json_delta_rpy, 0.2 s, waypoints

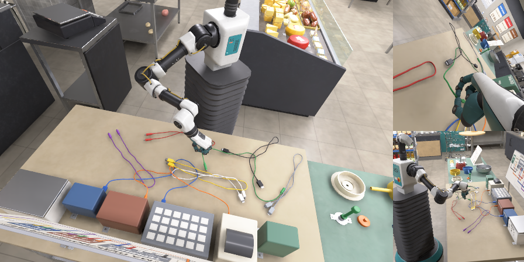R 422 -377 47, 17 -12 -98, 61 79 0, 0, tips 19 39 106, 23 50 108, 7 45 63, -10 43 56, -22 42 51. Base. Camera 900 -758 910, -54 38 -75, 51 86 7

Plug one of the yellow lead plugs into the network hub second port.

{"arm": {"position": {"x": -0.4, "y": 1.1, "z": 0.9}, "rotation": {"roll": 0.0, "pitch": 0.0, "yaw": 0.1}, "thumb": {"thumb_x": -0.1, "thumb_y": 6.4, "thumb_z": -3.0}, "index": {"index_x": -1.9, "index_y": -5.5, "index_z": -3.8}, "middle": {"middle_x": 0.0, "middle_y": 0.0, "middle_z": -0.1}, "ring": {"ring_x": -0.2, "ring_y": -0.3, "ring_z": 0.1}, "little": {"little_x": 0.5, "little_y": -0.1, "little_z": 0.1}}}
